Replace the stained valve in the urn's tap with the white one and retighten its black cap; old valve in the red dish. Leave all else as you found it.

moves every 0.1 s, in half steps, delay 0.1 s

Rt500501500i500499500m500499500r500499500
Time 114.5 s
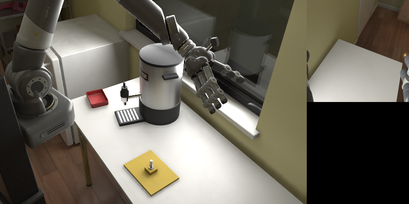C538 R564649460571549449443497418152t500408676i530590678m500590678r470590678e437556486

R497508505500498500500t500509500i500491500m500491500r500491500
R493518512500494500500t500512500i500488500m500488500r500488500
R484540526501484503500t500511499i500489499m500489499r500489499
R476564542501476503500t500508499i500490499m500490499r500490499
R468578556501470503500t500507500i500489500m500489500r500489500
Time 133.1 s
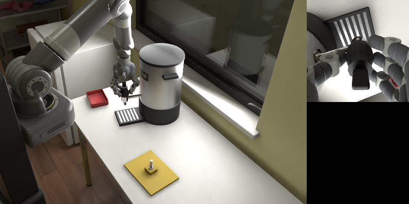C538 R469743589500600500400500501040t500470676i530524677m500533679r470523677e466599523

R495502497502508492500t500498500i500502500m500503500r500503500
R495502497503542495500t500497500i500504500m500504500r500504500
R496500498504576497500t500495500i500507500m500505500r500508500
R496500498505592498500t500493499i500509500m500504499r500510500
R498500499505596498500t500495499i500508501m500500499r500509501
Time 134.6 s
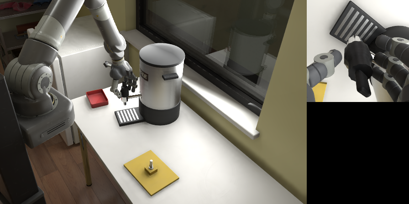C538 R468744588512599504568488572052t500462676i530536678m500537678r470536678e435591539

R498498499513610505500
R500500500513608505500
R500502500510606507500
R502500501503600515500e499514511
R504500502499578520500t500505500i500495500m500495500r500495500
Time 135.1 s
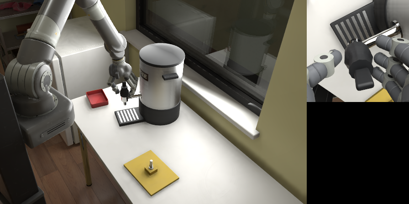C538 R468744588511599504596490474052t500462676i530536678m500537678r470536678e425593544

R504500500500538513500
R498500499500490504500i500495500m500495500r500495500
R496498498498444499500t500504500i500496500m500495500r500497500
R498500499498414499500t500505499m500497499r500497499
R500500500498398499500t500513496i500494498m500492498r500494498
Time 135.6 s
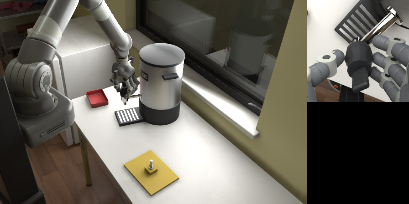C538 R468744588502600501591498459044t500466676i530530678m500533678r470530678e430594543

R500500500498390499500t500517495i500492498m500490498r500492498
R500498500498388499500t500515495i500494498
R502498501498390499500t500513496i500496499m500487497r500495499
R504498502498390499500t500510497i500498500m500488498r500498500
R503498504497390501500t500515496i500496500m500484497r500496500
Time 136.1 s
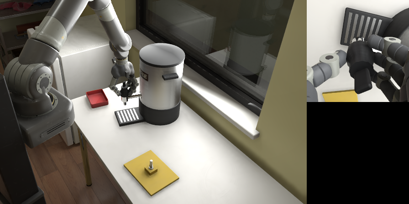C538 R468744587503600501582497557040t500471675i530522676m500534678r470522676e440593538

R501498503496390500500t500523492i500493498m500480495r500493498
R501498503497390501500t500522492
R501498503497390501500t500521493i500496499m500479495r500496499
R501498503496390503500t500518494i500498500m500482496r500500501
R499496502496392503500t500515495i500500501m500484497r500502501
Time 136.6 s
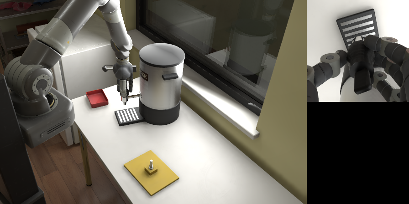C538 R469744587502600501489499599039t500472675i530518675m500534678r470515674e452594531

R499496502497394501500t500513496i500501501m500485497r500503501
R499494502497394501500t500510497i500502501m500486498r500504501
R498494499497396501500t500509498i500502501m500487498r500504502
R498492499497400501500t500507498i500503500m500488498r500504501
R498492499498414499500t500507498m500489498
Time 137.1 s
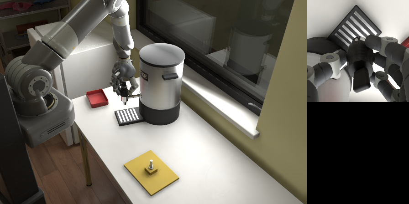C538 R469743588500600501409500541040t500471676i530520677m500534679r470519676e463597525

R498492499500452500500t500506498i500503500m500490498r500503500
R499494497500486500500
R499494497m500489498
Rt500509497i500499500m500488497r500499500
Rt500507498i500499500m500491498
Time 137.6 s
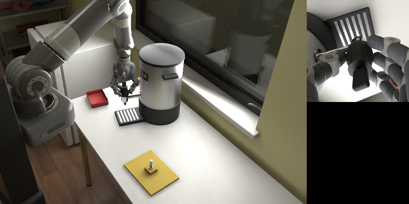C538 R469743589500600500400500501041t500469676i530523677m500533679r470523677e466599523

R499498497t500502499m500498499r500499500
R499502497t500499500i500502500m500501500r500502500
R497502496501502494500t500498500i500503500m500503500r500504500
R495502497503510490500t500497500i500505500m500504500r500505500
R495502497503544495500t500495500i500506500m500505500r500506500
R496500498503580499500t500492500i500510501r500510501
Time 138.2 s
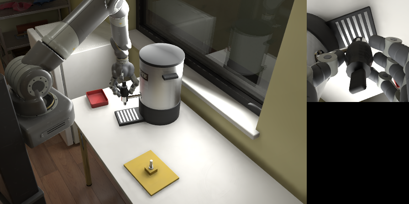C538 R468743588504600502400504509047t500466676i530526677m500537679r470526677e463598525

R500500500505594498500t500494499m500499499
R497500501506596497500t500497499i500506501r500506501
R497498501508596497500i500503501
R498498499509594496500t500501500r500502500
R501500498511598497500i500501500
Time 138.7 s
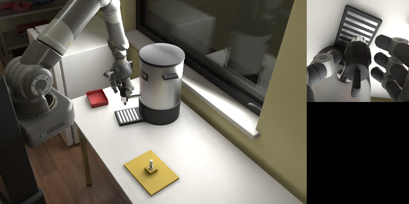C538 R468743588507600503446502584053t500461676i530535678m500537678r470535678e453594530

R498500499514602496500i500501500r500501500
R498500499513604498500m500499500
R498498499512606502500
R500498500513608505500
R502500501513610505500
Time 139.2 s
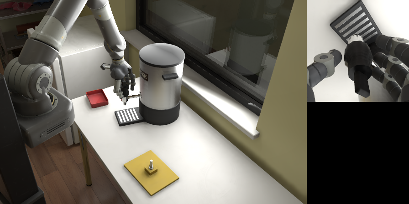C538 R468743588512599504543491590052t500462676i530536678m500537678r470536678e439591537

R500500500513610505500
R498500499514608503500
R500500500514608503500
R500500500513608505500
R500500500509606509500
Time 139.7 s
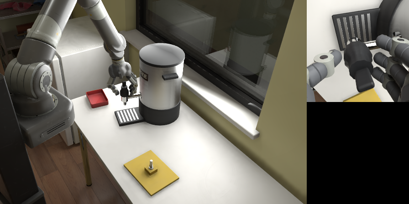C538 R468743588512599505599487504052t500462676i530536678m500536678r470536678e428591542

R502500501502600517500e500516509
R504500502499574520500t500505500i500495500m500494500r500496500
R504500502499532511500
R500500500499486502500t500505500i500495500m500494500r500496500
R496500498498442499500t500504500i500496500r500496500
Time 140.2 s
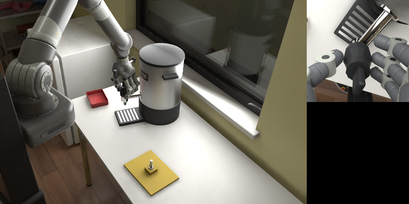C538 R468743588503600501583498444044t500465676i530532678m500532679r470533678e427595544

R498500499498410499500t500506499m500496499r500498500
R500500500497396501500t500516495i500493498m500490497r500493498
R500498500497392501500t500523492i500489497m500485496r500490497
R500498500498390499500t500518493i500493497m500486496r500493498
R503498499498390499500t500516495i500495499r500495499
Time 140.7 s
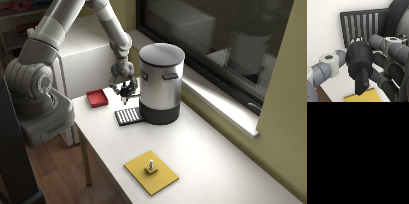C538 R467743588503600501595497531040t500471675i530522676m500534679r470524676e436593540

R504498500497390501500t500511497i500500501m500486497r500500501
R504498502497390501500t500517495i500498500m500481496r500497500
R502498501497390501500t500523492i500495499m500478495r500495499
R502498501497390501500
R502498501497390501500t500522492i500496499m500477494r500496499
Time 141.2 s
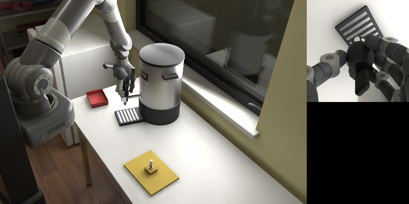C538 R468743587502600501519499598039t500472675i530518675m500534679r470519675e447593534

R501498503496390503500t500518494i500499500m500480496r500499500
R501496503496392503500t500516495i500501500m500482496r500502501
R501496503496394503500t500513496i500503501m500483497r500504501
R499494502497396501500t500511497i500504501m500484497r500504501
R499492502498398499500t500509497i500504501m500485497r500504501
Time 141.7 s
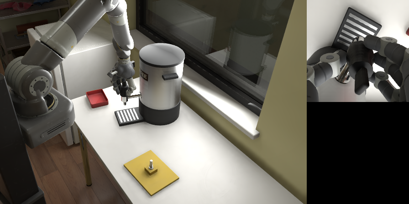C538 R469743588500600501424500565040t500471676i530518675m500534679r470519675e459596527

R499492502498402499500t500509497i500503501
R499492502498416499500m500485497r500502501
R500492500500454500500
Rt500511496
Rt500511497m500484496r500499500
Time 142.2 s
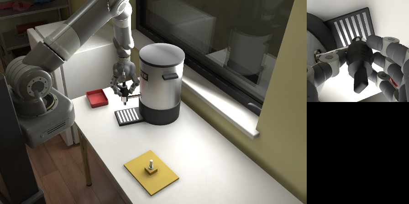C538 R469743588499600500400499501040t500470676i530521676m500534680r470523677e466599523

hold
Rt500507498m500490498
R499498497t500502500m500498500r500501500
R499500497499500497500t500499500i500501500m500501500r500502500
R496502498501498494500t500498500i500503500m500502500r500504500
R495502497502510492500t500497499i500504500m500503499r500505500
R495500497503548495500t500495499i500508500m500505499r500507500
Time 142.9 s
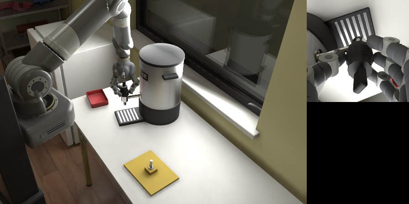C538 R469743588501600501400501502044t500468677i530522676m500535680r470524677e464598524

R496500498504582497500t500493499i500511501m500503499r500509501
R497500501505594498500i500510501m500500499r500508501
R499500502508596497500t500497500
R498500499508596497500i500503501m500498500r500503501
R499500497509596496500
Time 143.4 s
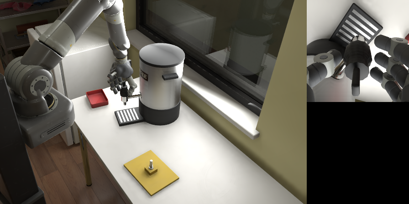C538 R468743588506600502426503567053t500461676i530534677m500538678r470534678e455594529

R500500500512598495500t500501500m500499500
R497500501513602498500
R498500499512606499500
R500498500512606502500
R500498500514608503500
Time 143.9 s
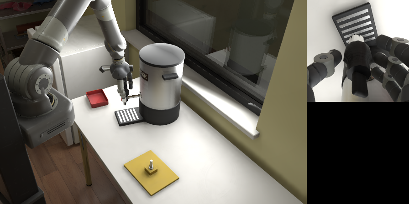C538 R468743588512599504515494599052t500461676i530536678m500536678r470536678e441591536

R501500498513608505500
R498500499513608505500
R500500500513610505500
R500500500513610505500
R500500500513608505500
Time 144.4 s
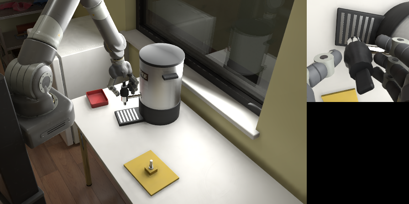C538 R468743588512599504594487533052t500462676i530536678m500536678r470536678e430591541

R500500500509604509500
R502500501502598517500e502516510
R504500502500572518500t500505500i500495500m500495500r500495500
R502500501499530511500
R498498499498480504500t500505500i500495500m500495500r500494500
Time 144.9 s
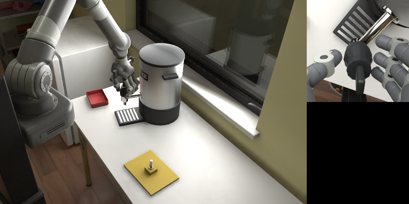C538 R468743588504600501583498444050t500462676i530535678m500536678r470535678e426594544

R498500499498436499500t500501500i500499500m500499500r500499500
R500500500498408499500t500507498i500497499m500496499r500497499
R500500500498396499500t500516495i500492498m500490497r500492498
R498498499498392499500t500523492i500489497m500486496r500489497
R501498498498390499500t500519494i500492498m500487497
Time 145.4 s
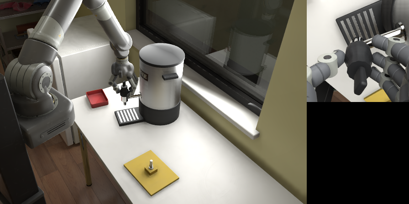C538 R468743588502600501600498501040t500469675i530528677m500532678r470528677e434593541

R503498499498390499500t500516495i500494499m500485497r500494499
R504496500496390500500t500511498i500499501m500487498r500499501
R504498502496390500500t500517495i500497500m500481496r500497500
R504498502497390501500
R502498501497390501500t500518494i500497499m500481496r500497499
